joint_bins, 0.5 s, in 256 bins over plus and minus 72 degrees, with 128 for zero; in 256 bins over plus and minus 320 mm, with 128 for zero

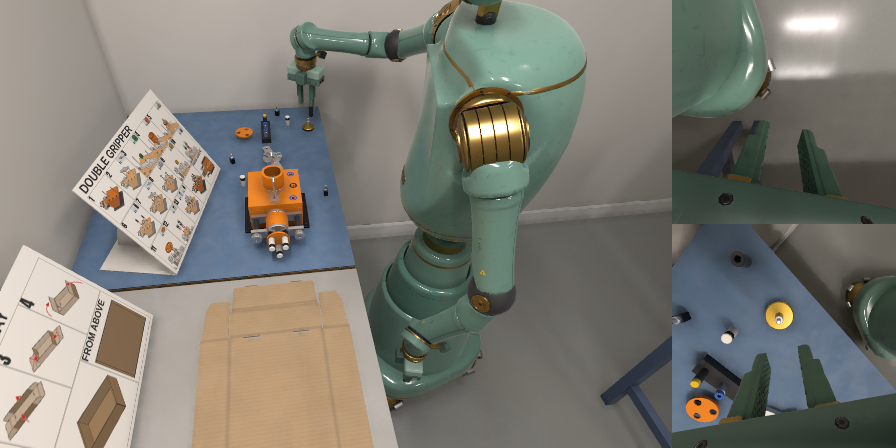R joints 36 54 -27 91 102 -122 -15, 458 -429 919, 0 1 -100, -95 30 0, 28. L joints -13 19 -34 52 18 -31 37, 73 282 483, 0 0 -100, 2 100 0, 30. Torso joints 374. Base. Camera 269 842 1638, 4 -70 -71, -100 -9 3

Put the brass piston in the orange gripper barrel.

121 124 131 118 115 141 112 66 128 128 128 128 128 128 128 68 128 128 128 128
